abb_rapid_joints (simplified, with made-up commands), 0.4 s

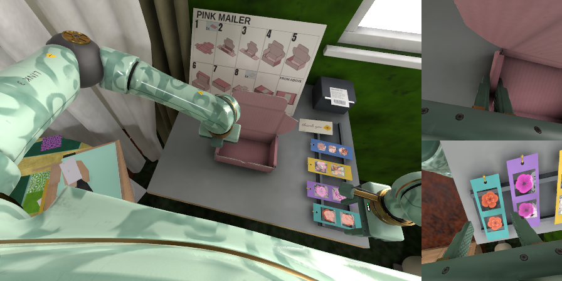R joints 35 78 -67 134 80 -87 -6, 264 -325 854, 0 -1 -100, 100 1 0, 66. L joints 82 19 -111 102 81 -81 117, 419 56 836, 21 1 -98, 0 -100 -1, 9. Torso joints 355. Base. Camera 115 15 1376, 48 11 -87, 23 -97 0
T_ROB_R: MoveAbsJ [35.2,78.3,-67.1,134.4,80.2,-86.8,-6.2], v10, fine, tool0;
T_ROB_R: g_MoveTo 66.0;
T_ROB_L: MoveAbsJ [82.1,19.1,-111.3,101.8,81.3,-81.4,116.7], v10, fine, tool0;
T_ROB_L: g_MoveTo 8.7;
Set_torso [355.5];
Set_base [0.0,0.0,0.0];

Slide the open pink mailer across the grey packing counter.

T_ROB_R: MoveAbsJ [32.9,75.3,-68.4,130.9,75.5,-84.4,-6.0], v80, fine, tool0;
T_ROB_R: g_MoveTo 60.0;
T_ROB_L: MoveAbsJ [82.2,19.2,-111.4,102.0,81.3,-81.5,116.8], v10, fine, tool0;
T_ROB_L: g_MoveTo 29.7;
